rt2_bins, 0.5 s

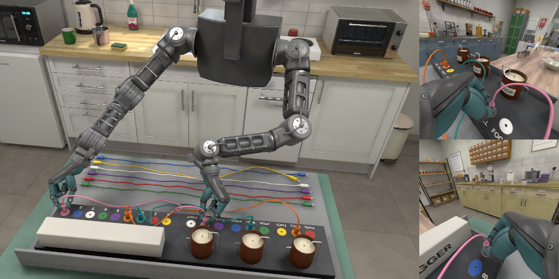R 793 -368 79, 54 29 -79, 51 -86 4, 1, tips 17 35 124, 17 57 125, 7 45 63, -10 43 56. L 702 82 75, 59 -22 -78, -33 -94 1, 1, tips 17 -35 124, 16 -57 124, 7 -45 62, -10 -43 56. Base. Camera 1387 269 899, -78 -21 -59, -28 96 3

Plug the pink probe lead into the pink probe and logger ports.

0 128 128 127 129 138 128 255 128 128 128 128 128 128 128 128 128 128 128 128 128 128 128 128 128 128 255 128 128 128 128 128 128 128 128 128 128 128 128 128 128 128
